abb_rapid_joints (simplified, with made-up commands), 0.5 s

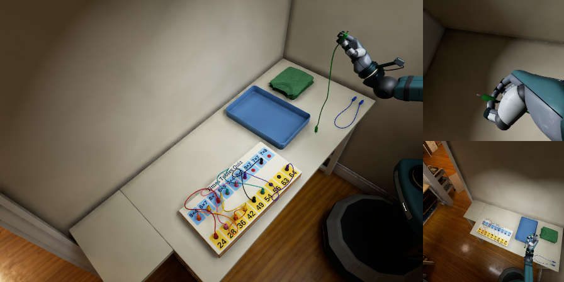R joints 28 -14 126 -52 109, 498 -204 569, 78 22 58, 22 -97 8, 1, tips 19 34 107, 19 56 107, 6 45 62. Torso joints 486. Base. Camera 760 633 1098, 14 -59 -79, -99 -13 -8
MoveAbsJ [28.2,-14.4,126.3,-52.5,109.3], v10, fine, tool0;
g_MoveTo 1.4;
Set_thumb [18.8,34.4,106.7];
Set_index [19.1,56.4,107.3];
Set_middle [6.4,45.2,62.2];
Set_torso [485.8];
Set_base [0.0,0.0,0.0];

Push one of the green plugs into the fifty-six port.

MoveAbsJ [33.6,-14.7,129.4,-55.8,110.0], v100, fine, tool0;
g_MoveTo 0.0;
Set_thumb [19.3,42.8,102.3];
Set_index [20.0,48.2,102.5];
Set_middle [6.5,45.3,62.1];
Set_base [-0.1,0.0,0.0];
